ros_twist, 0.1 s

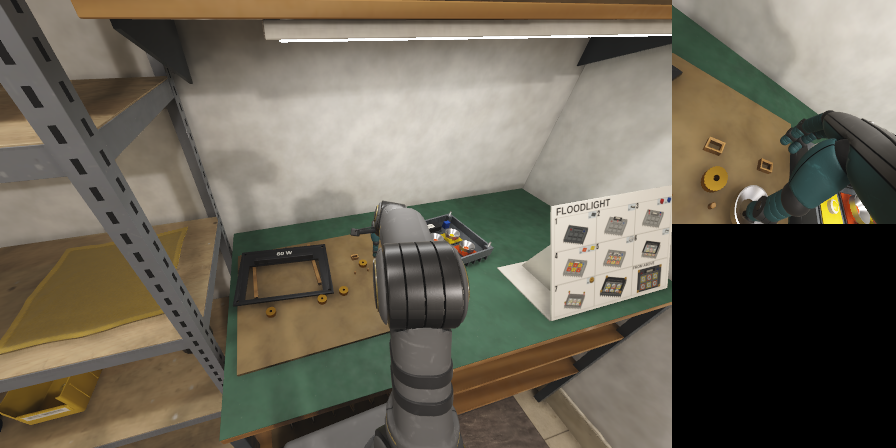R 532 -158 89, 2 1 -100, 91 -41 2, 67, tips 13 0 104, 18 79 105, 3 79 105. Base. Camera 22 132 619, 75 -24 -62, -31 -95 0

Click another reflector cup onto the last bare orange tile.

twist: {linear: {x: -0.028, y: -0.017, z: -0.076}, angular: {x: 0.00, y: 0.00, z: 0.00}}
gripper: {position: 0.067}
thumb: {thumb_x: 0.000, thumb_y: 0.000, thumb_z: 0.000}
index: {index_x: 0.000, index_y: 0.000, index_z: 0.000}
middle: {middle_x: 0.000, middle_y: 0.000, middle_z: 0.000}
cmd_vel: {linear: {x: 0.000, y: 0.000}, angular: {z: 0.00}}
